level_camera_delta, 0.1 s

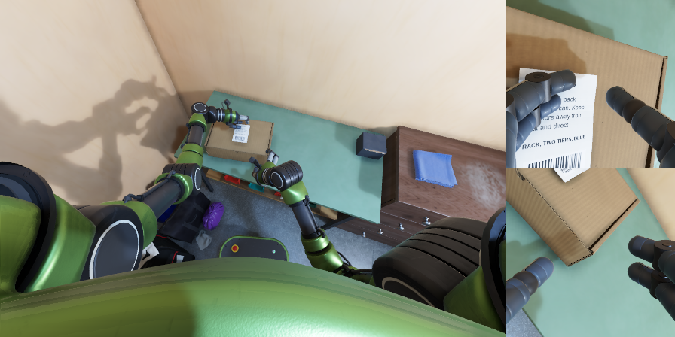R 42 687 371, -4 60 80, 67 -58 47, 59, tips 0 -39 146, 12 38 147, -12 37 147. L -50 760 626, 53 78 33, 84 -52 -12, 30, tips 0 21 146, 12 -20 147, -12 -32 149. Base. Camera 1661, 0 90 44, 100 0 0

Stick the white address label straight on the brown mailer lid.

R505497494502503503501t500500500i500500500m500500500 L495515482500500499501t500500500i500500500m500499501 B500500500
